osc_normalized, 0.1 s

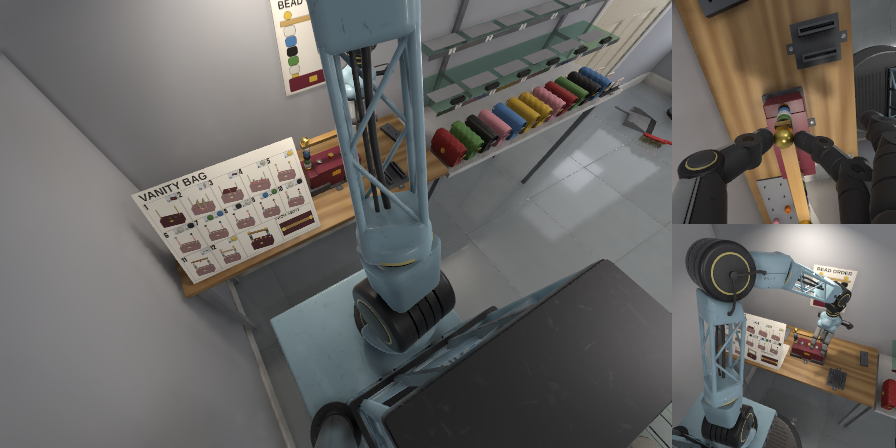R 598 -232 224, 0 0 -100, -96 27 0, 22, tips 0 -24 175, 30 94 177, 0 21 179, -30 96 176. Camera -1 170 798, 44 -25 -86, -49 -87 0

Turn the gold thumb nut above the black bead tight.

[0.001, 0.000, 0.036, 0.000, 0.000, 0.000, 0.69, 0.000, -0.014, 0.003, 0.000, 0.007, -0.003, 0.000, 0.016, -0.001, 0.000, 0.007, -0.003]
